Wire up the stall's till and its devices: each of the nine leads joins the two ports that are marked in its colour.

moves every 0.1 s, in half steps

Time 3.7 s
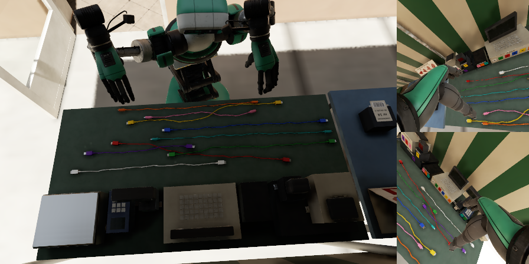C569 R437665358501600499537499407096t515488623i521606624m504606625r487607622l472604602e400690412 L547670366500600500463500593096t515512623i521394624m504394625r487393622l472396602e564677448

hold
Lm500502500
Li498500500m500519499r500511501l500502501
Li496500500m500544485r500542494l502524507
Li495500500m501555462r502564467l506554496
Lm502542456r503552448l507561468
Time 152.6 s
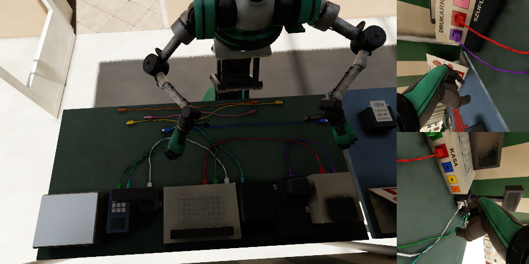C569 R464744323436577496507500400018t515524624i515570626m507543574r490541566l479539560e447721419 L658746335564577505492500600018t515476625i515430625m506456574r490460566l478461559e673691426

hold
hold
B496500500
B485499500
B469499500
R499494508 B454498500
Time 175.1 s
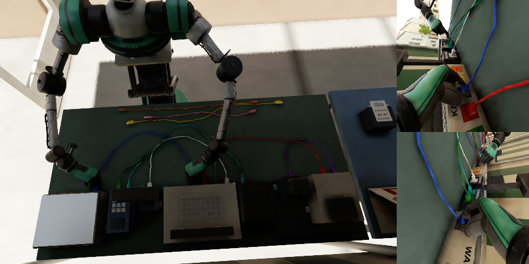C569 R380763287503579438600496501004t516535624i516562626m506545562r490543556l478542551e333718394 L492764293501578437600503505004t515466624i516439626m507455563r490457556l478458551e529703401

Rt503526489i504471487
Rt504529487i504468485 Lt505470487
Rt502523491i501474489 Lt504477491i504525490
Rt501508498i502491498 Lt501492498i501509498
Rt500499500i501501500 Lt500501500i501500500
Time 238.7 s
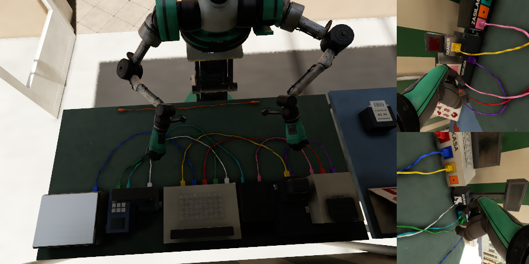C569 R444745320438577484525500403014t515526624i516568625m506544574r490540566l479539559e416725416 L607743331563577491514500599014t515474624i515432626m506456574r490460566l478461560e637686422

R464496503501534502500 L521514507500466497500
R473496501501524502500 L515510506502474499500
R486498501500514500500 L507506502
R496498501
hold
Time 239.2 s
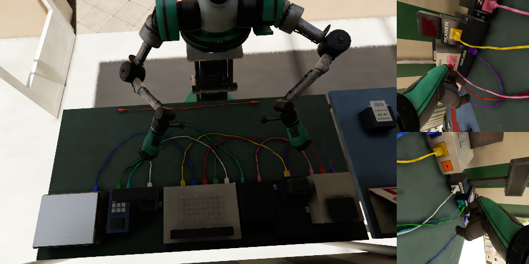C569 R438744321437577496506500400014t515526624i516568625m506544574r490540566l479539559e419726414 L611746333564577504495499600014t515474624i515432626m506456574r490460566l478461560e634688418

hold
B498499500
B493496500
L500498503 B484492500
B475487500
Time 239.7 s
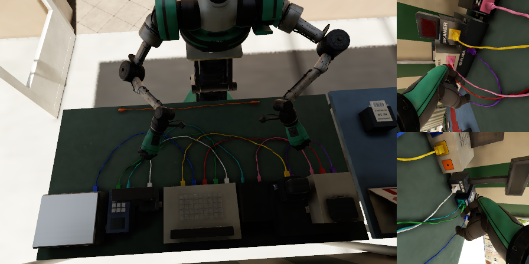C569 R437745323436577497506501400014t515526624i516568625m506544574r490540566l479539559e417726416 L610747335564577504495499600014t515474624i515432626m506456574r490460566l478461560e633688421

B466482500
B459478500
B453476500
B449474500
B446472500
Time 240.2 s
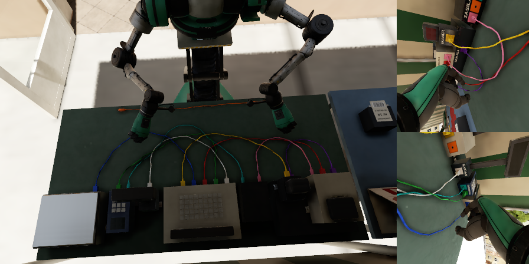C569 R426744341436577496506500400014t515526624i516568625m506544574r490540566l479539559e405726437 L598746353564577503495499600014t515474624i515432626m506456574r490460566l478461560e620688441

B444470500
L498498501 B443470500
B444470500
B447472500
L502500499500498500500 B450474500
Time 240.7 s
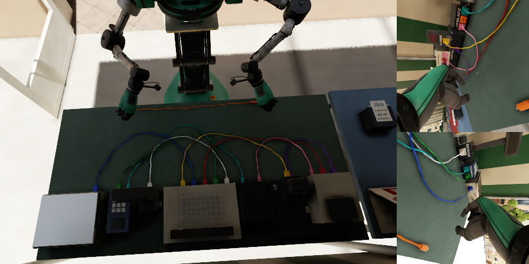C569 R407744372437577496506500400014t515526624i516568625m506544574r490540566l479539559e388726464 L579745383564577503495500600014t515474624i515432626m506456574r490460566l478461560e603688468

B455477500
L502502499500500500500 B461480500
L502502499 B469483500
R502500496501500502500 B477487500
R502502496 B486492500
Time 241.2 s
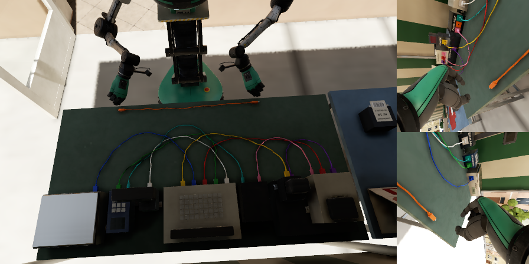C569 R396744390436577496506500400014t515526624i516568625m506544574r490540566l479539559e376726482 L568745401564577503495500600014t515474624i515432626m506456574r490460566l478461560e592688486

hold
hold
hold
hold
hold
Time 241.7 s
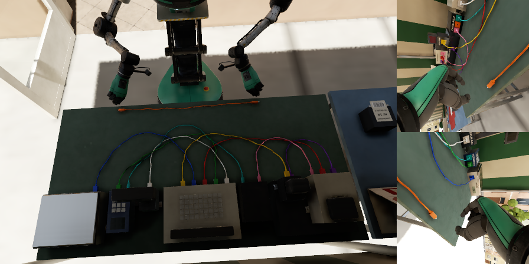C569 R396745390436577496506501400014t515526624i516568625m506544574r490540566l479539559e376726483 L568746402564577504495499600014t515474624i515432626m506456574r490460566l478461560e591688487

R498502504i500501500 L498500504t500501500
R502518499t500504499i500497499 L500518500
R506538495t500499500i499500500 L503538498
R508560494t500506499i500495499m500500499 L505560496
R509574495t501513497i502488497m500500497r500500497l501501498 L506574495499502498500
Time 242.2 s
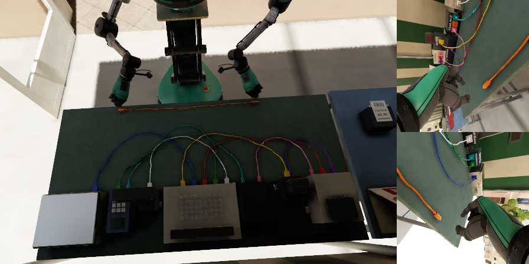C569 R396751390436577497506501400012t515528624i515567625m506544574r490540566l479539559e377728484 L568753402564577504495500600015t515474624i515432626m506456574r490460566l478461560e590690487

R508582497t502520494i503480494 L503580498
R506580498497500500500t499493501i499505501m500500501r500500501l500500501 L502576499
R502566499 L503562500
R500548500i498513504 L500546500e491512492
R500528500m500500501 L500528500
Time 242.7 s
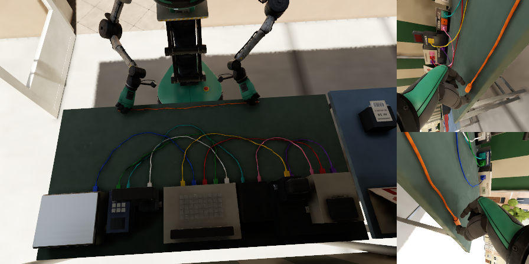C569 R397769389436577496506500400013t515527624i515566625m506544574r490540566l479539560e380732487 L569770401565576503496500600015t515474624i515432626m506456574r490460566l478461560e587697485

R501516502 L500516500
R500508500 L500508500
hold
hold
Rt500502501i500496500 Lt500498500i500504499
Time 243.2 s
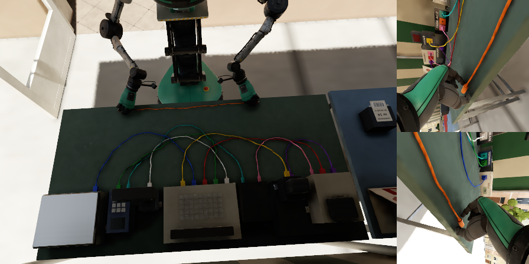C569 R397771389436577496506499400015t515525624i515567626m506544574r490540566l478539560e381733487 L569772401565576502496500600015t515475624i515432626m506456574r490460566l478461560e587698484

Rt500504501i500494500 Lt500496500i500506499
Rt500505500i500494500 Li500506500
Rt501506500i501492500 Lt501495500
Rt500506499i501492499 Lt501496500i501505500
Rt500505500i501491499 Lt501496500i501506500
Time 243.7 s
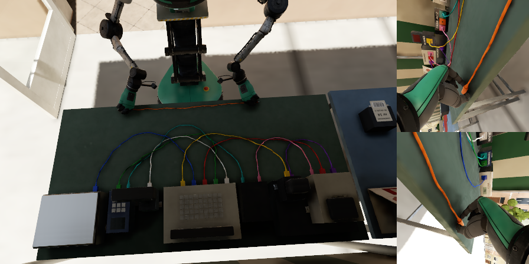C569 R397771389436577495506499400006t515532624i515562627m506544574r490540566l478539560e381733487 L569772401564576502496500600008t515470624i515437626m506456574r490460566l478461560e587698484

Rt500504500i501491499 Lt501496500i501507500
Rt500501500i501493499 Lt500496500i501507499
Rt501504498i502492497r500500499l500500499 Lt500496500i501508499
Rt501510496i502488495m500500497r500500497l501500497 Lt500498499i501506498
Rt502515495i503485494 Lt501493497i502511496m500500498r500500498l501500498
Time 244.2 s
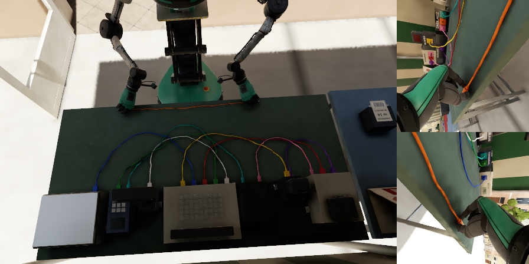C569 R397771389436577495506499400002t515534624i516558626m506544574r490540565l479539559e381733487 L569772401565576502496501600003t515467625i516442627m506456574r490460566l478461560e587697484

Rm500500497r500500497l501501497 Lt502487495i503516494m501500497r500500497
Rm500500497r500500497l501501497 Lt502485495l501500497
R500504503t501513496i502485494m500500497r500500497 L500502500m500500497r500500497l501500497
Rm500500497r500500497l500500498 Lm500500497r500500497
Rm500500497r500500497l500500498 Lm500500497r500500497l500500498
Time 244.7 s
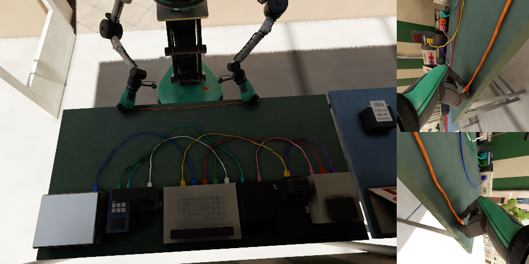C569 R397771389436577495506499400001t515535624i516558626m506544569r491540560l479540554e380733487 L569772401565576502496501600002t515467624i516443626m506456570r490460562l479461556e587697484

Lm500500497r500500497l500500498
Rt502513496m500500497r500501498l500501498
Lm500500497r500499497l500499498
Rm500500497r499501498
R500500503 L500500500m500500497l500499498
R500484503m500501498r499501499l500501499 L500482500500502500500m500500497r499499498
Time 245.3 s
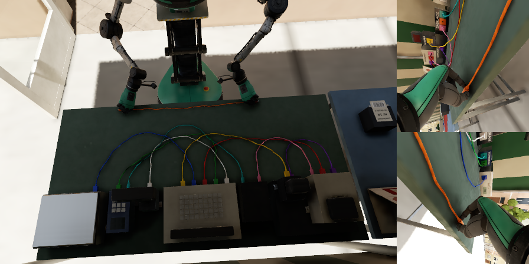C569 R397771389436577496506499400001t515534624i516557625m507544564r490541557l479541552e380733487 L569772401565576502496500600002t515467624i516444626m506456565r490459557l479460552e587697484

R500464503502494499500 L500464500500506500500
R500448500500482500500t501509497i502490497r500502499 L498448501500518500500t502488497i502512496m500499498r499499499l500499499
R501446504500470500500t501505498i501494498 L498446507500530500500t501492498i501508497r500498499
R501446507500462500500m500499501r500501501l500500501e445462520 L496446508500538500500t501493498i500507497m500499500r500499500l500499500
R502446509500460500500i501493498r500500501e442456520 L496448508500538500500i500507498m500500501
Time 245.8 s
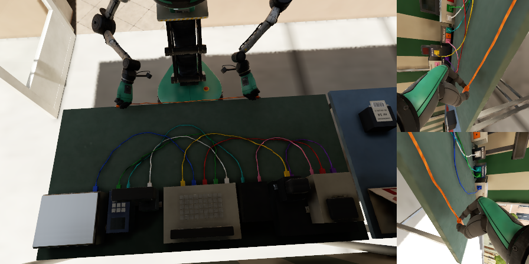C569 R398760390438577484524500403003t515533624i516558626m507545563r490543556l478542551e372728490 L568761401564576490515500599003t516467624i516443626m506455563r490457556l478458551e593692491

R502446506500460500500t500508498i501492498e446452519 L495448507500538500500t501491497i501509497
R502448506502460499500t500509498i501491497 L495448507500538500500t501494498i501507498r500500501
R502448506502460499500t500508498i501492497 L495448507501540502500
R503448508500460500500t501509498i502490497m500501499r500500499l501500499 L496450508501540502500t500492498i501508497
R503448508500462500500t501508498i501492498 L496448508500538500500t500493499i501508498m500500501l501501501
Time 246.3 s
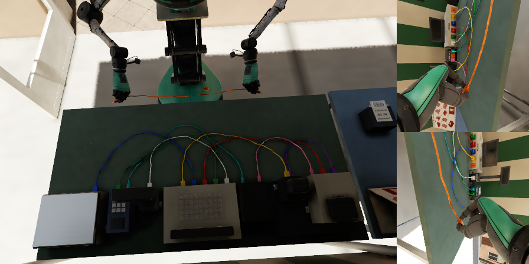C569 R399745391448576461559500420002t515534624i516558626m507545563r490543557l478542552e359715495 L566746402556577468550500586003t516467624i516443626m507455564r490457557l478458551e599684504

R501448507502462499500t501509498i501491497 L495450507500536500500t500491498i501509497l501500500
R501456504502468499500t501510497i502489496 L495456504500532500500t500490497i502511496m500500499r500500499
R500466503499476498500t501511496i502487495 L498466501500524500500t500492498i502509497
R501482502499486498500t501510497i502489496 L500482503500514500500t500494498i501507498m500500499
Rt501506498i501493498 Lm500500501r500500501
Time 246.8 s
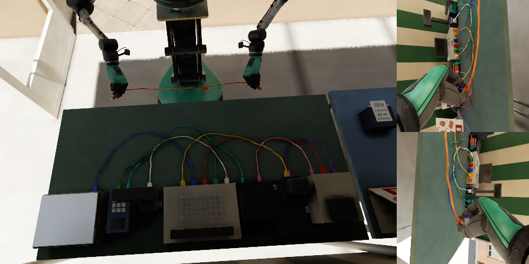C569 R400737391458576451575499434002t515534624i516557626m507545563r490543556l479542551e352702498 L565738403548576456567500574003t516467624i516443626m507455563r490458556l479458551e601681512

Ri501494498m500499501l500500501 Ll500501501
Rt500506499r500500501
Rm500499502
hold
R499500498 L500502500
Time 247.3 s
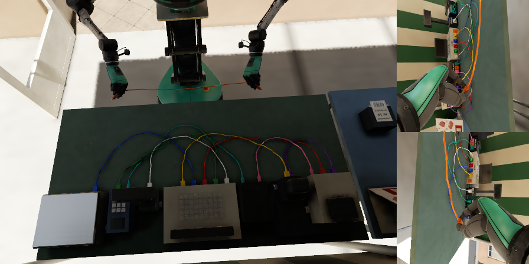C569 R400737391458576451575499434002t516534624i516558626m507544565r490542557l478542552e352702498 L565738403548576456567500574003t516467624i516443626m507455564r490458558l478459552e601681512

hold
hold
hold
hold
B503501500
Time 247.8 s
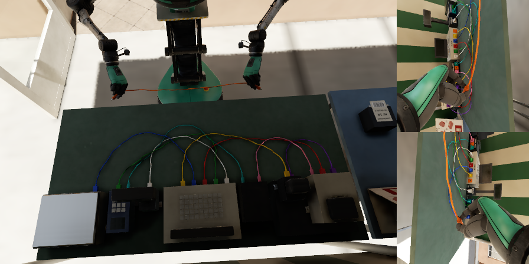C569 R400737391458577451575499434002t516534624i516558626m507544565r490542557l478542552e352702498 L565738403548576456567500574003t516467624i516443626m507455564r490458558l478459552e601681512

B508501500
B514501500
B519502500
B524503500
R500502497501500502500 B528503500
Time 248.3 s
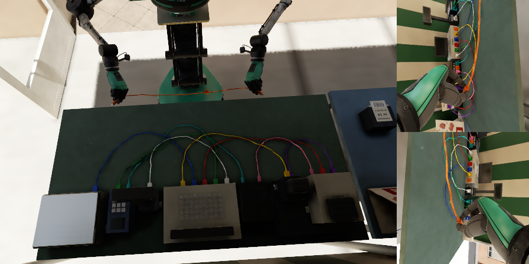C569 R401737382458576451575499434002t516534624i516558626m507544565r490542557l478542552e354702491 L567738394548576456567500574003t516467624i516443626m507455564r490458558l478459552e603681505

B532503500
B536504500
Lt499494499m500501501 B540504500
B542504500
B544505500
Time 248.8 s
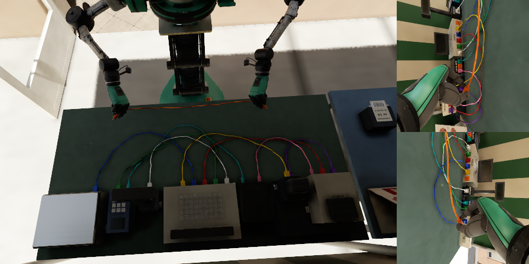C569 R405737363458576451575500434002t516534624i516558626m507544565r490542557l478542552e357702472 L570738375548576456567500574003t516467624i516443626m507456565r490458558l478459552e606681486

B545505500
B546505500
B546505500
B545505500
B543504500
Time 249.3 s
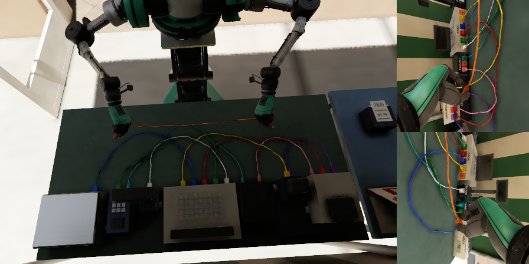C569 R409737340458576451575500434002t516534624i516558626m507544565r490542557l478542552e361702449 L575738352548576457567500574003t515467625i516443626m507456565r490458558l478459552e610681463

B541504500
B538504500
B534504500
B530503500
B526503500
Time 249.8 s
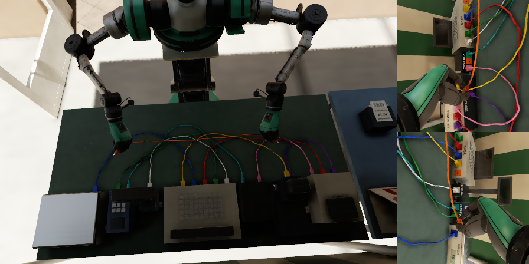C569 R412737322458576452575500434002t516534624i516558626m507544565r490542557l478542552e365702431 L578738334548576457567500574003t515467625i516443626m507456565r490458558l478459552e613681445

L500498503 B521502500
B516502500
B510501500
hold
hold
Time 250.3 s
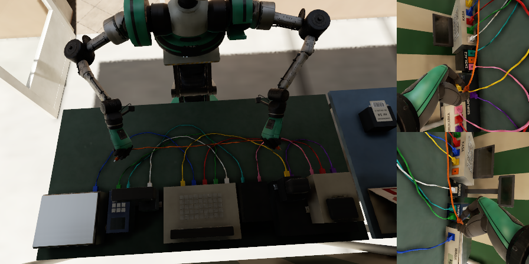C569 R413737316458576452575500434002t516534624i516558626m507544565r490542557l478542552e366702423 L579739328548576457567500574003t515467625i516443626m507456565r490458558l478459552e615681437

Lt499493498i501507498
hold
Rt499506498r500500501l501499501
hold
hold
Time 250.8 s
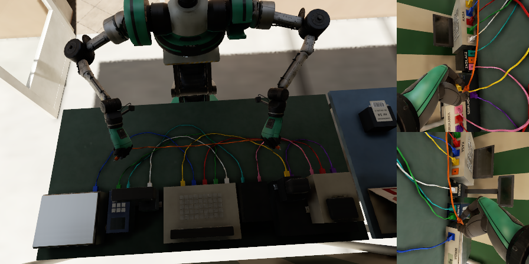C569 R413737317458576451575500434002t515534624i516558626m507544565r490542558l479541553e366702424 L579738328548576457567500574002t515467624i516442626m507456565r490458558l478459552e615681438

hold
hold
R503500500500498500500 L497500500500502500500
R520502497500492500500 L491502495500508500500
R542506495500484500500 L480506490500518500500
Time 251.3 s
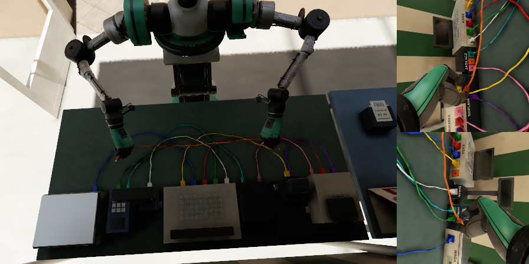C569 R416737316459576450577500437002t515534624i516558626m507544565r490542558l479541553e366703423 L578739328546576455570500572002t515467624i516442626m507456565r490458558l478459552e615681437

R566512494500474500500 L469512486502528499500
R583516493500466500500 L461514482503536500500
R592516491500462500500 L457514480501540502500
R592514491499460498500t500507498 L457514478501540502500t501493498
R592514491499460498500t501509497i502491497m500500499r500500499l500501499 L457518478501540502500t501491497i501509497m500499499
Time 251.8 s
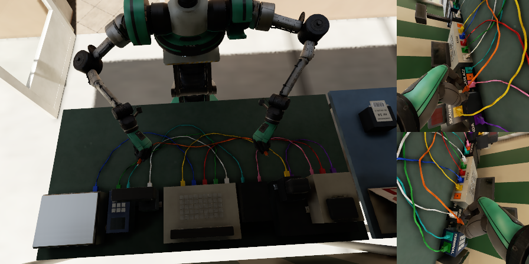C569 R438741314476576439593500463002t514534624i516558626m507544565r490542558l479541553e373711416 L567742322530577444589500546002t515467624i516442626m507456565r490458558l478459552e613682432

R591516490500462500500t501510497i501490497m500501499r500500498 L457516475501540502500t501493498i501508498
R591516487500462500500t502511496i502488496m500501498 L460518475500540500500t501491497i501509497r500500499l500499499
R590518485499462498500t502512496i502487496l500500499 L462518471500540500500t501490497i502511496m500500499
R586522476499460498500t502514495i502486495r499501499 L468522469500540500500t501489496i502512495r500499499
R575528469500462500500i502486495 L473524465501538502500t502487495i502513495m500500499
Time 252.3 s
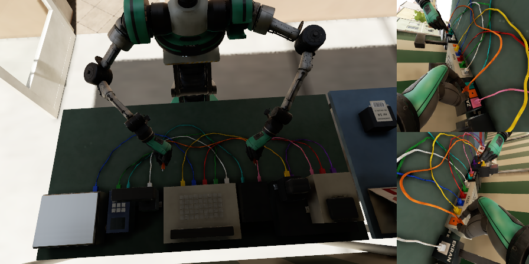C569 R461746309497576435600500496002t514535624i516558626m507545563r490543556l478542551e384717405 L557748315509578438599500513002t515467624i516443626m507455564r490457557l478458551e609685421

R552530462500474500500 L482526464501528502500t502485495i502514495r500499499e473524453
R526530462499486498500 L490524465498516501500
R507520474499494498500 L497514477t502488496i502512496
Rt502509498i502490497 L498506494500502500500t501493498i501508498
Rt502505498i501494498 Lt501494498i501506498
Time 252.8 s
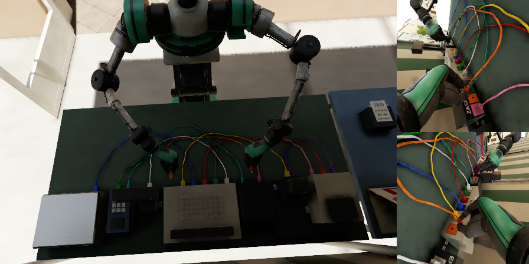C569 R467751303504575434600500506002t515534624i516558626m507545563r489543556l478542551e392719398 L555752309502578437600500503002t515466624i516442626m507455563r490457556l478458551e605689413

Rm500500501r500500501 Lm500500501r500501501
Rt501506498l501500501 Ll501501501
Rm500499502r500499501
L502498499
hold
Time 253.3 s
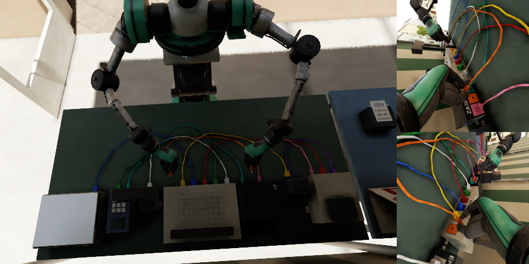C569 R467751303504575434600500506002t515534624i516558626m507544565r490542557l478542552e392719398 L555752309502578437600500503003t515467624i516442626m507455564r490458557l479459552e605689413

hold
L500498500
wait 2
R498512497501500502500t502509498i501492498 L502512493t501492498i501509497
R495524491503500500500m500501499r500501499 L505526486502500499500t501491498l500499500
R495540481503502500500m500501498l500500499 L508542478504500499500m500500499r499499499l500499499
